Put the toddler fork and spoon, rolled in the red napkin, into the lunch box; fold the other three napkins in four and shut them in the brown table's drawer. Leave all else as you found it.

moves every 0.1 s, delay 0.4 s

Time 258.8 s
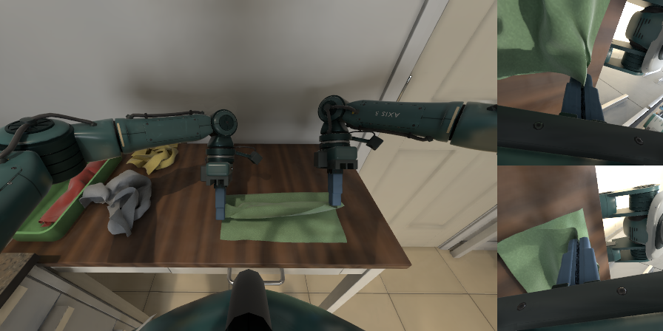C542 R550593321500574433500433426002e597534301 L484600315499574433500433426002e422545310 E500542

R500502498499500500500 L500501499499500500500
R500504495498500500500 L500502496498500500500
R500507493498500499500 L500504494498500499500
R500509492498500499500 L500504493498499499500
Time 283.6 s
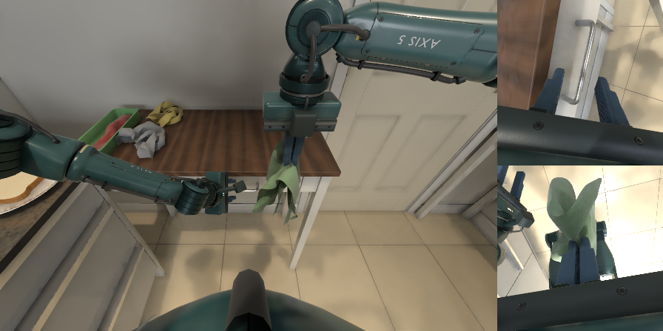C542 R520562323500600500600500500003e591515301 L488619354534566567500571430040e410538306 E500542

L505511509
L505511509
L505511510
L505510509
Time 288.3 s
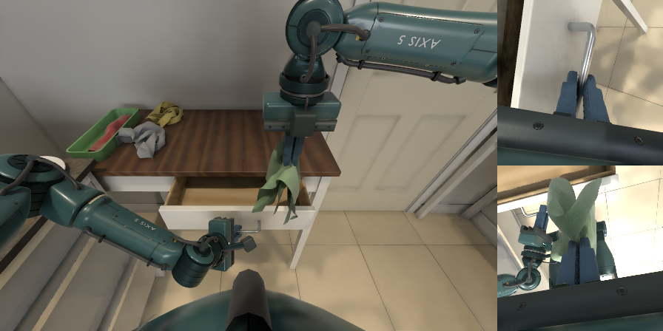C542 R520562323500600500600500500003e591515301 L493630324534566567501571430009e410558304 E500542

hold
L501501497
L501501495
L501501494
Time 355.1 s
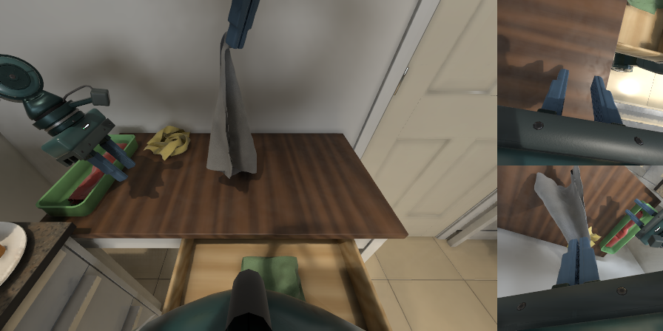C542 R494515340467593513430484431002e570500301 L433576329543590500500500400030e371535265 E500542

R497498501495516500500
R497498501496516500500
R497498502496517500500
R497498502496517500500
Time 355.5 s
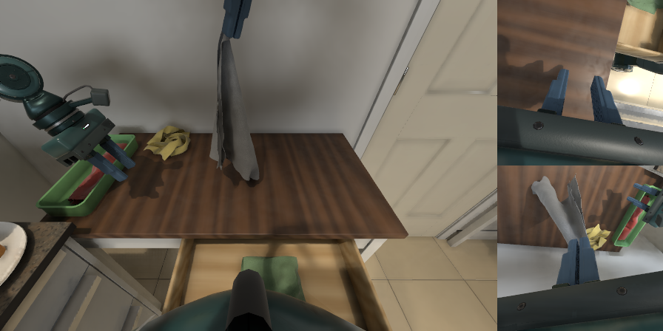C542 R493512341469595511415478451002e565497300 L433576329543590500500500400030e371535265 E500542

R497499501496516500500
R497499501496516500500
R496498502496516500500
R496498502496516500500
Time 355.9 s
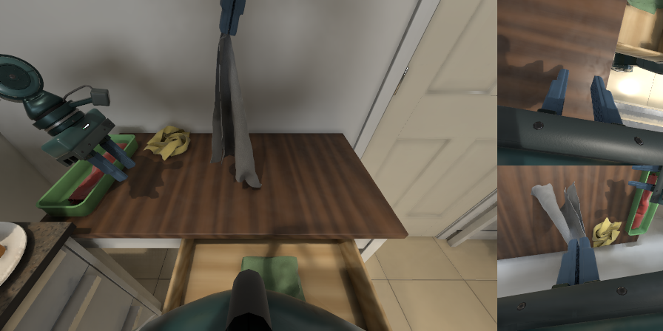C542 R491511341472595512406475476002e562495299 L433576329543590500500500400030e371535265 E500542

R496499501496517500500
R497499501496517500500
R497499501496516500500
R497499501496516500500
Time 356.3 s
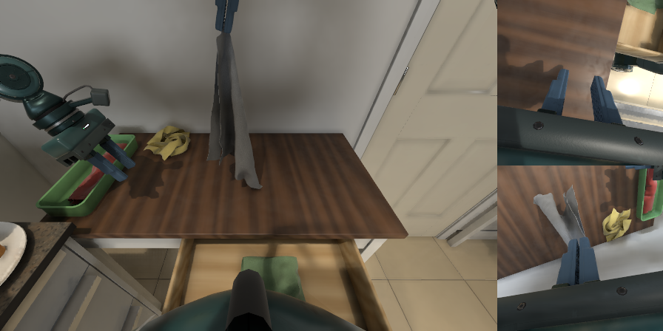C542 R490510342475596512403475501002e558493298 L433576329543590500500500400030e371535265 E500542

R497499501496516500500
R497499501495516500500
R497499501495517500500
R498499501496517500500
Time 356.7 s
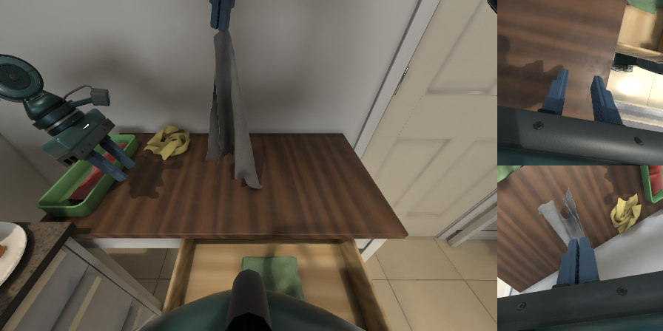C542 R488510343478597512407475527002e554492297 L433576329543590500500500400030e371535265 E500542

R498499501496516500500
R499500500496516500500
R499500500496515500500
R499499500498510500500
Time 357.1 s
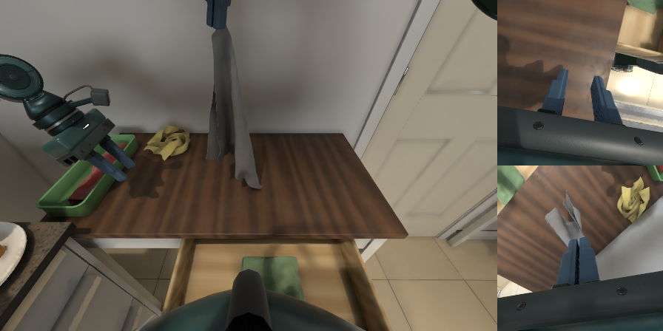C542 R487509343480598510417478551002e550491296 L433576329543590500500500400030e371535265 E500542

hold
hold
hold
hold
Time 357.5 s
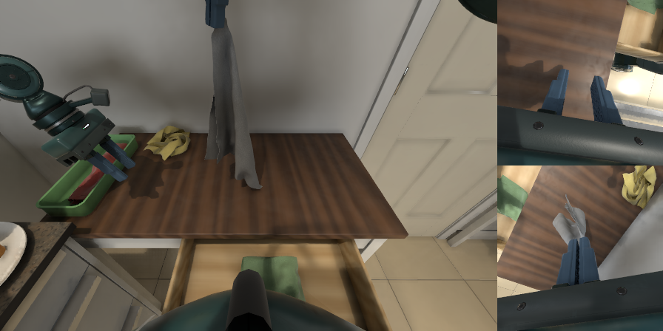C542 R486509343482598509431481570002e546491295 L433576329543590500500500400030e371535265 E500542

hold
hold
hold
hold
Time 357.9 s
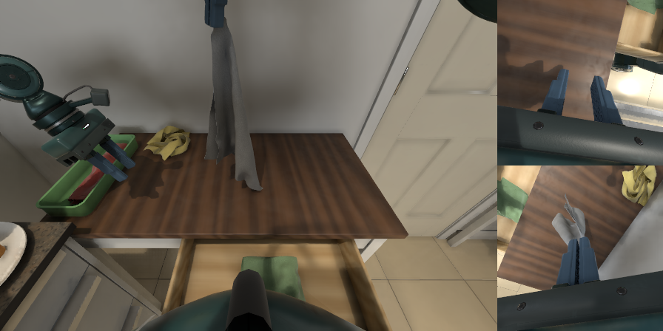C542 R486509343483598509432481571002e546491295 L433576329543590500500500400030e371535265 E500542

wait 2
L507497501501496496500
L516493502501493491500e498499495
L522490502502491488500e498498494
L526488502502491488497
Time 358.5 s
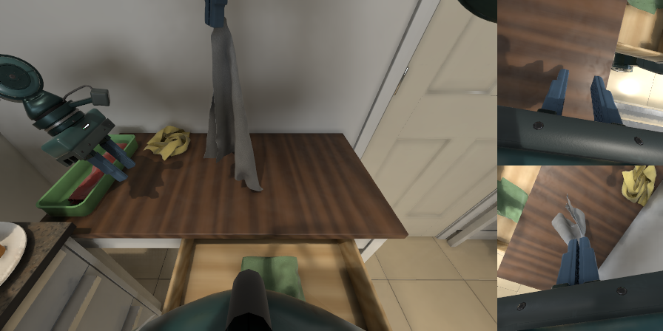C542 R486509343483598509432481570002e546491295 L433576329543590500500500400030e371535265 E500542

L530486503502491489500
R500500500 L533485503502491489500
L533486503502491488500
L533487503503491488500
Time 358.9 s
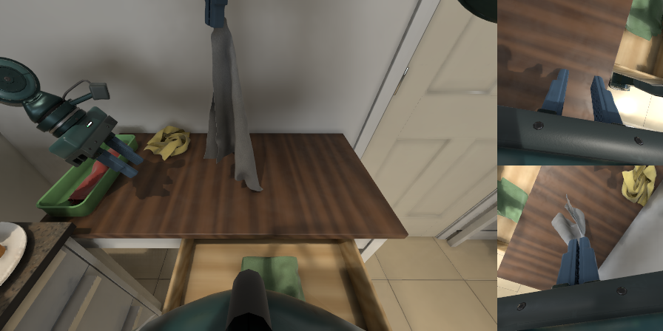C542 R486509343483598509432481571002e546491295 L441573330554584507511501401029e370535264 E500542

L531489504503492489500
L529492504502492489500
L526501507502492491500
L523509510503493493500e504499509
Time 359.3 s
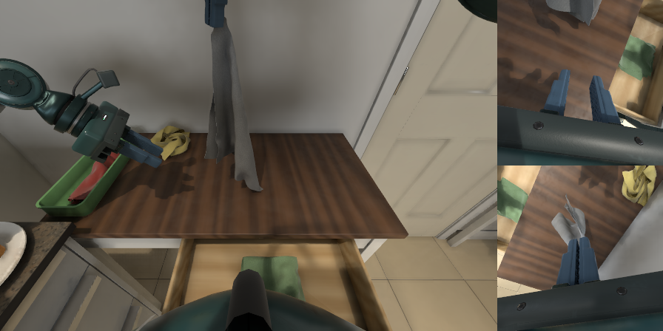C542 R486509343483598509432481570002e546491295 L455566331565574518525501403027e370535264 E500542

L519513511503493494500e504500509
L515513510502493495500
L509508506501496497500
L503503502
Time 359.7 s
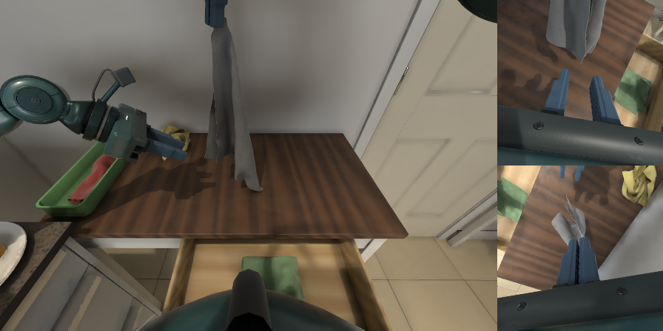C542 R486509343483598509432481570002e546491295 L467565334572563529537500407027e372536267 E500542

hold
hold
L501500501502500497500
L503501502504500493497
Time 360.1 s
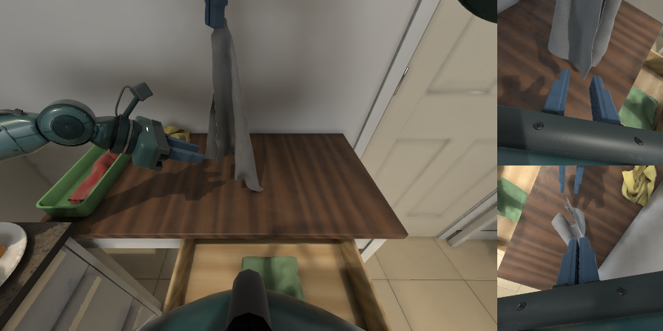C542 R486509343483598509432481571002e546491295 L473569337573558536544500410027e373537271 E500542

R500500500 L505502502504500492500
L506502502504500492500
L506503502504501492500
L506503502504500492500
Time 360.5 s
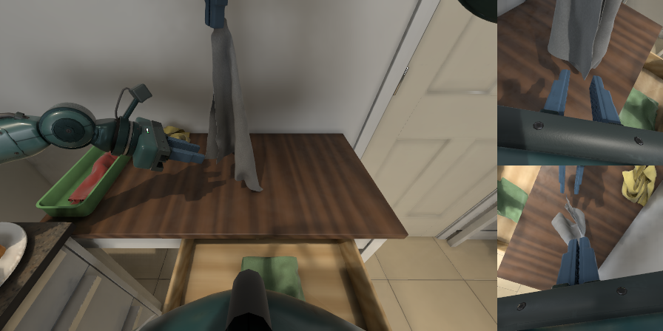C542 R486509343483598509432481571002e546491295 L473570338575555537544500410027e373537270 E500542

L505502502504500492500
L504501501503500493500
L501501501502500496500
L500500501
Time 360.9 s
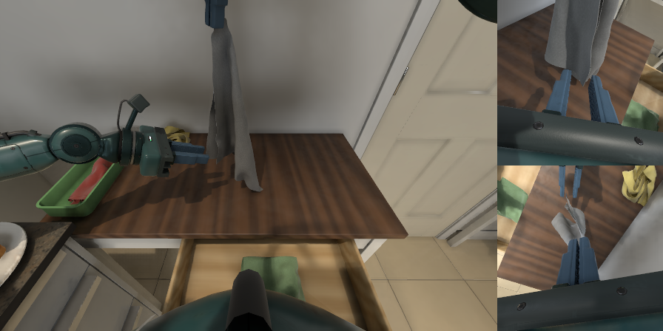C542 R486509343483598509432481570002e546491295 L476571338581543539543500410024e373541269 E500542

hold
L500500500500500500493
hold
L500500500500500500497
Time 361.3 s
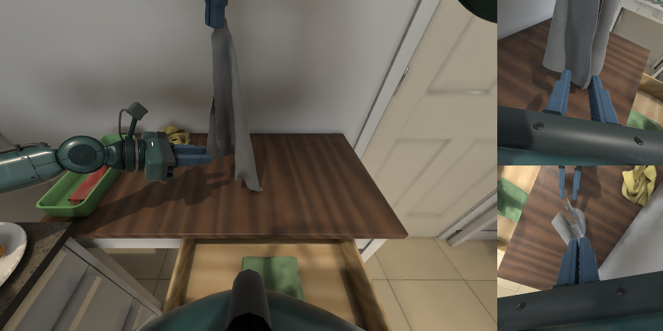C542 R486509343483598509432481570002e546491295 L477571339584534541544500410024e373545269 E500542

hold
L500500500500500500494
hold
L500500500500500500497
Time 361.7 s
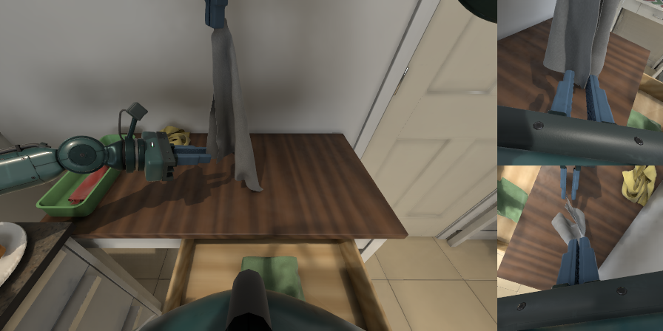C542 R486509343483598509432481571002e546491295 L477571339585534541544500410015e373545269 E500542

hold
L500500500500500500497
hold
hold
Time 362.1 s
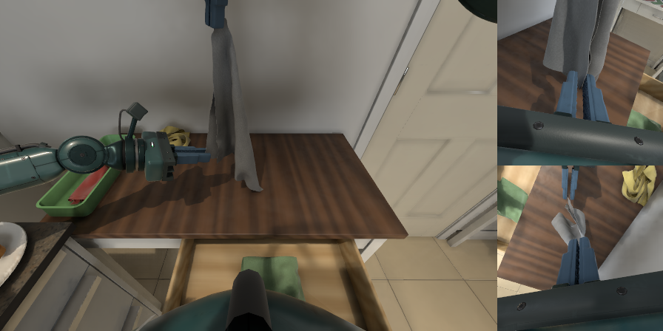C542 R486509343483598509432481571002e546491295 L477571339585534541544500410005e373545269 E500542

L500500500500500500504
hold
hold
hold
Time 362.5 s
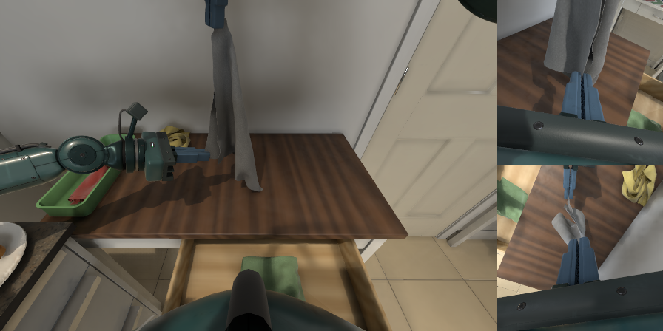C542 R486509343483598509432481570002e546491295 L477571339585534541544500410001e373545269 E500542

hold
R502501500500493499500 L500499499499501503500
R505502499501486498500 L499498499498503506500
R507502499501484498500 L498497499497503508500
R509503499501484498500 L498496499497503508500
R510504498502483498500 L497494499497503508500
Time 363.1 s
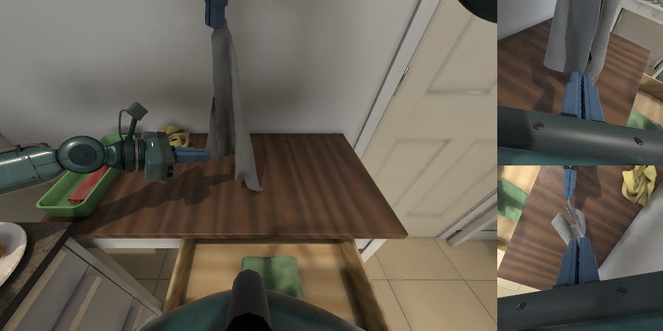C542 R486509343483598509432481570002e546491295 L477571339585534541544500410001e373545269 E500542

R511504498502483498500 L496493499497503508500
R512504498501484498500 L496493499497503508500
R512504498501484497500 L496493499497503507500
R513504498502483497500 L496491499497503507500
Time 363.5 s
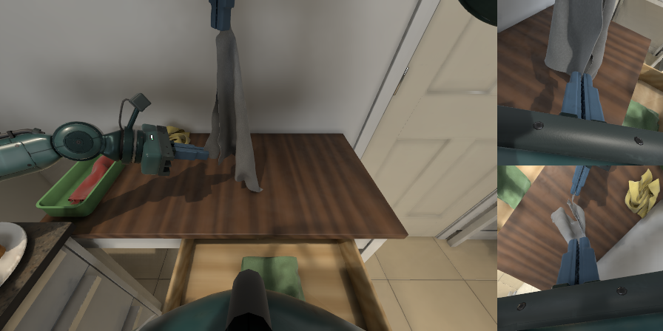C542 R489510343484598507417483553002e549492296 L476570339582544536540501408001e373542271 E500542

R514505498502483498500 L496491499497504508500
R515505498501484498500 L497491498497504508500e505486507
R515505498501484498500e515501500 L496490499498503508500e504487506
R514505497501483498500 L496490499498503508500
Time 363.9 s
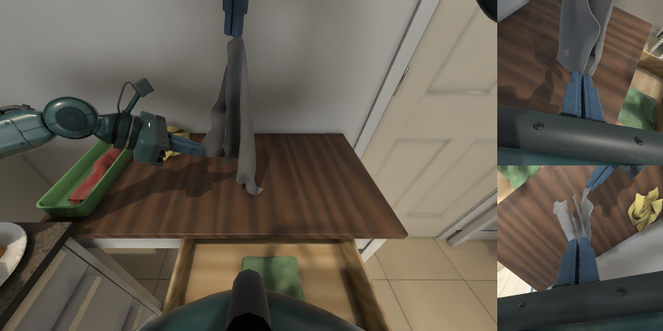C542 R494512342486599506406485530002e554493297 L474567338578555530535501406001e374538273 E500542

R514505497502483498500 L496490499497503508500
R514506498502484498500e514500498 L496490499497503507500
R515505498501484498500e514497495 L497490498497503507500
R514504497501484498500e513498497 L497490498497503508500
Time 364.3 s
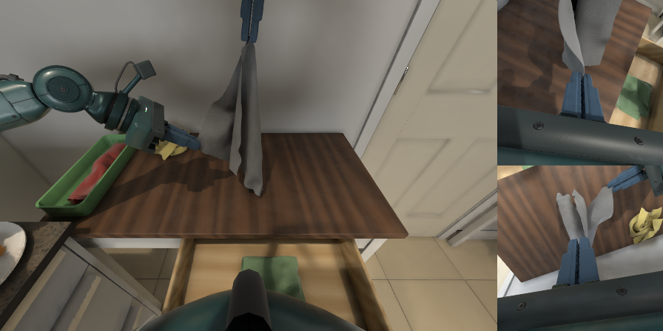C542 R501514341488599505401487505002e561494298 L473563338572565524530502405001e376533275 E500542

R513505497501484498500 L497490499497503508500
R513506498501483498500 L498490498498503509500
R513507497501482498500e513502498 L499490498499503509500
R513507495500482498500e514498494 L500488498499503509500
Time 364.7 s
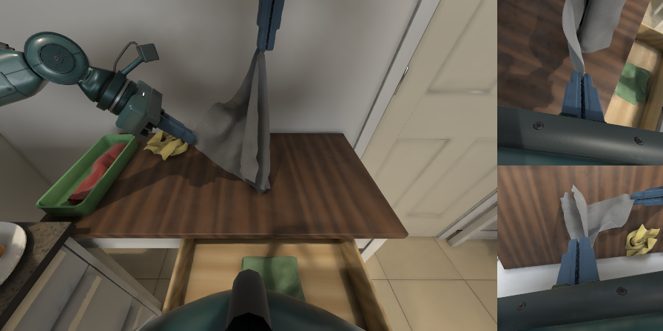C542 R507517340490599504402491480002e568494297 L471558337565574518526501403001e379530279 E500542

R514506495500482499500 L500487497499504510500
R515507495500483499500 L500487496499504510500
R515508495500483499500 L501487496499503510500
R515508494500482498500e514502496 L501486497499503510500
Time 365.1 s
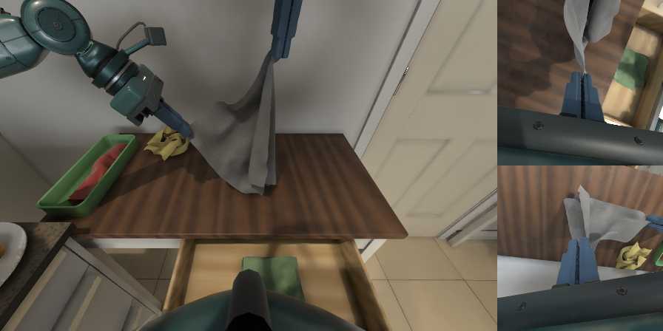C542 R513519339492600504411494455002e573495297 L470554336556582513521501402001e383525282 E500542

R515508494500482498500e514498493 L501486496499503509500
R515507494500482499500e514501495 L501486496499503509500
R514507495499482499500e513506497 L501486496499503510500
R514508495500483499500e512506498 L501486496498503510500
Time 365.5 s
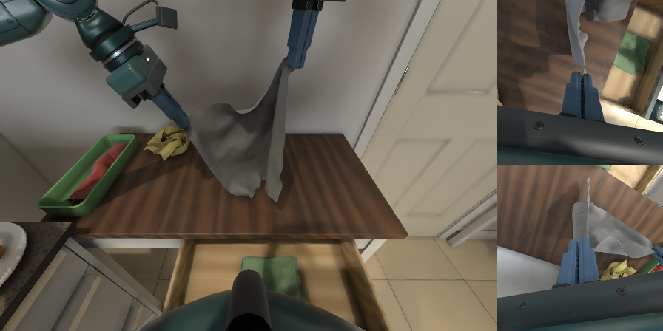C542 R519523336493600502426496433002e580496296 L470548335543590508516502401001e388518286 E500542

R513507495500483498500e512502495 L500487496498503510500
R513506495500482498500e511499494 L500488496499503510500
R512506495500482499500e510501495 L500488497499503509500
R510506496500482499500e509504497 L500489497499503509500
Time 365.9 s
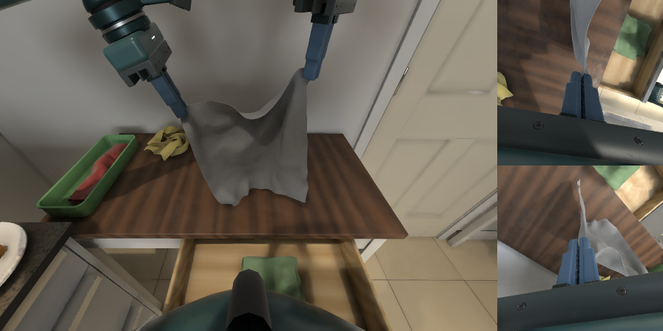C542 R526526334495600500447498415002e586497293 L470542333530595505511502401001e394511290 E500542

R509505497500482499500e507504499 L500491497499504510500
R507504497500483498500e505500497 L499493498499504510500
R506503498500484498500e503496495 L499495499499503509500
R503501499500490499500e502497496 L499497499
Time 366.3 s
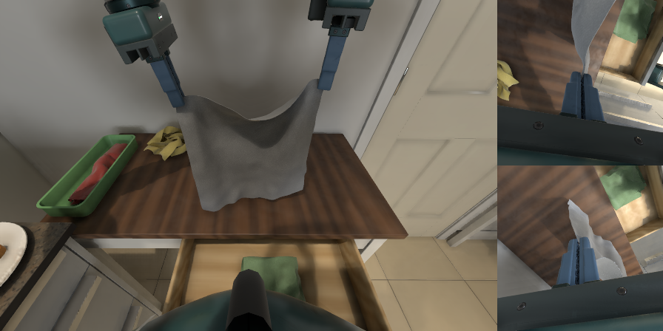C542 R531529332497600500471499404002e591498291 L470536332516599502506501400001e401505292 E500542

R501500500 L500499499500500502500
hold
hold
hold
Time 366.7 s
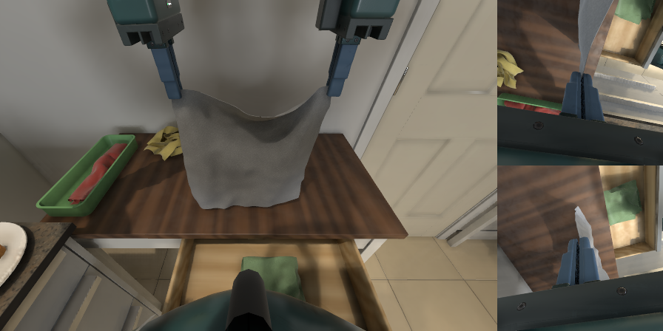C542 R534531331500600499497499400002e593498290 L470533331502600500500500400001e408501293 E500542

hold
hold
hold
hold
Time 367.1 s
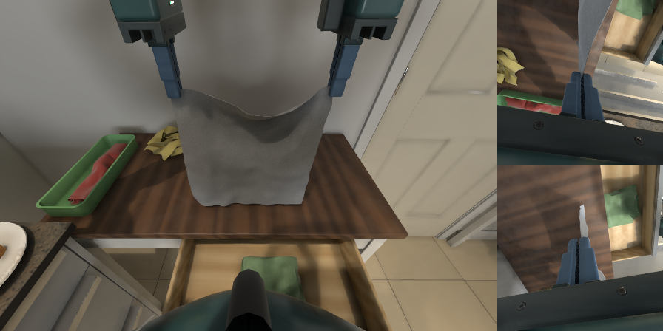C542 R535531331500600499500499400002e593498290 L470533330500600500501500400001e409500293 E500542

hold
hold
hold
hold
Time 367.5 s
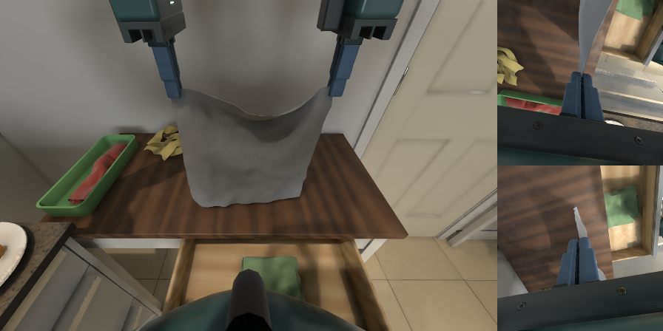C542 R535531331500600499500499400002e593498290 L470533330500600500501500400001e409500293 E500542

hold
hold
hold
hold
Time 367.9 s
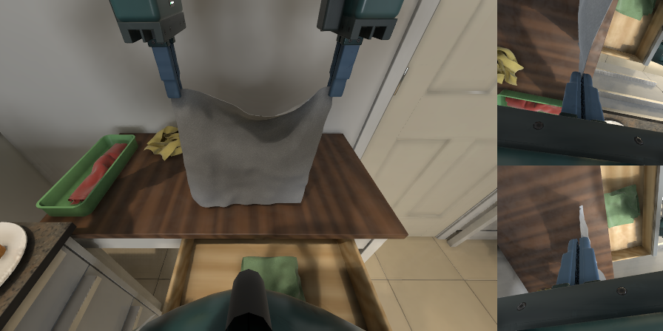C542 R535531331500600499500499400002e593498290 L470533330500600500501500400001e409500293 E500542

hold
hold
hold
hold
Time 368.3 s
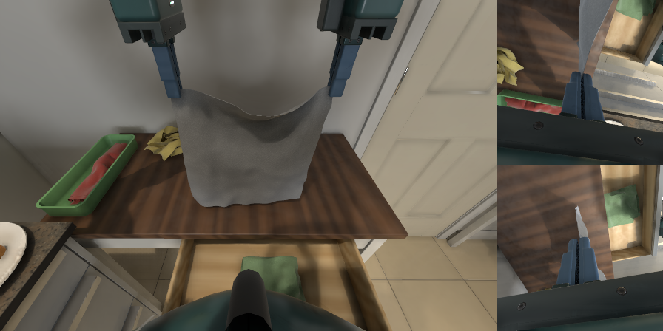C542 R535531331500600499500499400002e593498290 L470533330500600500501500400001e408500293 E500542

hold
R502496496 L497495497
R505492493 L495490493500501500500e496490490
R506490492501499501500 L494488491e496485486
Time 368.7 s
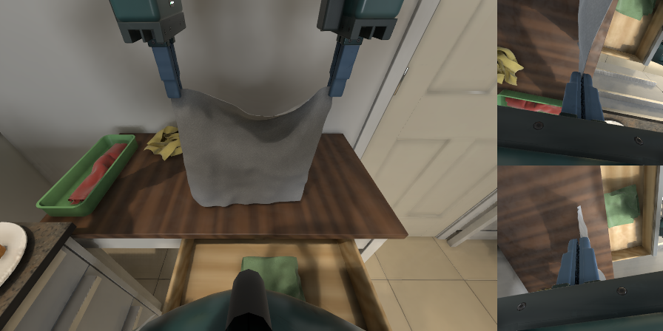C542 R535531331500600499500499400002e593498290 L470533330500600500501500400001e408500293 E500542

R505491492 L495489492e497489490
R503494495500500500500 L497494496
L499498499
hold
